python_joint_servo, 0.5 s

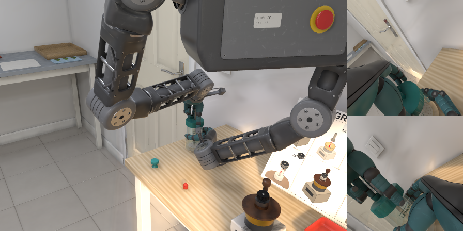R joints -3 -6 -44 56 77 61 21, 447 7 69, 89 39 -24, 40 -92 1, 59, tips 15 10 124, 21 83 125, 4 84 126, -12 85 121. L joints 17 17 -59 97 -9 -71 62, 455 9 119, 2 -1 -100, -100 2 -2, 83, tips 15 3 124, 24 -95 125, 6 -95 125, -10 -40 66. Torso joints 618. Base. Camera -594 312 635, 89 -19 -41, -20 -98 1
right.servo_j([-0.055, -0.113, -0.775, 0.977, 1.345, 1.069, 0.373])
right.gripper.move(0.059)
right.move_thumb(0.015, 0.010, 0.124)
right.move_index(0.021, 0.083, 0.125)
right.move_middle(0.004, 0.084, 0.126)
right.move_ring(-0.012, 0.085, 0.121)
left.servo_j([0.305, 0.303, -1.029, 1.692, -0.156, -1.239, 1.089])
left.gripper.move(0.083)
left.move_thumb(0.015, 0.003, 0.124)
left.move_index(0.024, -0.095, 0.125)
left.move_middle(0.006, -0.095, 0.125)
left.move_ring(-0.010, -0.040, 0.066)
torso.move(0.618)
base.move(0.000, 0.000, 0.000)

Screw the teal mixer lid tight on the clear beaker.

right.servo_j([-0.054, -0.114, -0.776, 0.973, 1.344, 1.070, 0.376])
right.gripper.move(0.044)
right.move_thumb(0.014, 0.028, 0.122)
right.move_index(0.021, 0.072, 0.124)
right.move_middle(0.004, 0.078, 0.125)
right.move_ring(-0.012, 0.083, 0.121)
left.servo_j([0.253, 0.034, -0.923, 1.503, -0.437, -1.619, 1.542])
left.move_index(0.024, -0.096, 0.125)
